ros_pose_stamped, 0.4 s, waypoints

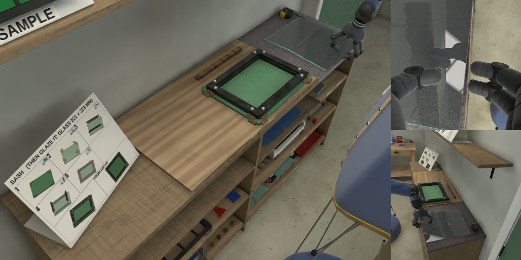R 400 -886 20, 19 -5 -98, -96 22 -19, 38, tips 0 -31 158, 15 29 160, -15 29 160. Base. Camera 163 823 1124, 37 -58 -73, -84 -54 0
pose: {position: {x: 0.4000, y: -0.8855, z: 0.0205}, orientation: {x: -0.619, y: 0.780, z: -0.078, w: 0.057}}
gripper: {position: 0.0377}
thumb: {thumb_x: 0.0000, thumb_y: -0.0309, thumb_z: 0.1584}
index: {index_x: 0.0152, index_y: 0.0293, index_z: 0.1602}
middle: {middle_x: -0.0152, middle_y: 0.0292, middle_z: 0.1604}
base: {forward: 0.0000, left: 0.0000, turn_left: 0.000}

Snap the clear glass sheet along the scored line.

pose: {position: {x: 0.4072, y: -0.8869, z: 0.0112}, orientation: {x: -0.619, y: 0.779, z: -0.076, w: 0.057}}
gripper: {position: 0.0381}
thumb: {thumb_x: 0.0000, thumb_y: -0.0306, thumb_z: 0.1582}
index: {index_x: 0.0152, index_y: 0.0291, index_z: 0.1597}
middle: {middle_x: -0.0152, middle_y: 0.0290, middle_z: 0.1599}
base: {forward: 0.0001, left: 0.0000, turn_left: 0.000}
